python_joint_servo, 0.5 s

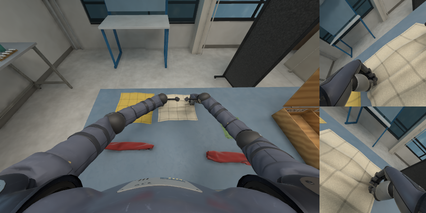R joints 36 28 -44 64 28 -45 27, 650 -256 17, 0 0 -100, 100 3 0, 0, tips 17 45 122, 21 59 126, 4 58 125, -12 54 122, -28 55 110. L joints 50 -2 -73 45 15 -53 64, 644 -25 17, 0 0 -100, -100 -2 0, 0, tips 14 -45 124, 21 -52 126, 4 -49 125, -13 -51 122, -27 -53 109. Torso joints 833. Base. Head 0 54. Camera 123 0 715, 58 0 -81, 0 -100 0
right.servo_j([0.628, 0.487, -0.770, 1.111, 0.490, -0.788, 0.464])
right.gripper.move(0.000)
right.move_thumb(0.017, 0.045, 0.122)
right.move_index(0.021, 0.059, 0.126)
right.move_middle(0.004, 0.058, 0.125)
right.move_ring(-0.012, 0.054, 0.122)
right.move_little(-0.028, 0.055, 0.110)
left.servo_j([0.881, -0.039, -1.273, 0.789, 0.265, -0.928, 1.121])
left.gripper.move(0.000)
left.move_thumb(0.014, -0.045, 0.124)
left.move_index(0.021, -0.052, 0.126)
left.move_middle(0.004, -0.049, 0.125)
left.move_ring(-0.013, -0.051, 0.122)
left.move_little(-0.027, -0.053, 0.109)
torso.move(0.833)
base.move(0.000, 0.000, 0.000)
head.move(0.000, 0.948)

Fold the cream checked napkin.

right.servo_j([0.695, 0.456, -0.788, 1.028, 0.600, -0.914, 0.377])
right.gripper.move(0.005)
right.move_thumb(0.016, 0.036, 0.124)
right.move_index(0.021, 0.060, 0.125)
right.move_middle(0.004, 0.061, 0.125)
right.move_ring(-0.013, 0.062, 0.122)
right.move_little(-0.028, 0.061, 0.110)
left.servo_j([0.886, -0.020, -1.266, 0.841, 0.269, -0.965, 1.119])
left.gripper.move(0.009)
left.move_thumb(0.015, -0.037, 0.125)
left.move_index(0.021, -0.057, 0.126)
left.move_middle(0.004, -0.057, 0.126)
left.move_ring(-0.013, -0.057, 0.122)
left.move_little(-0.028, -0.059, 0.109)
head.move(-0.002, 0.948)
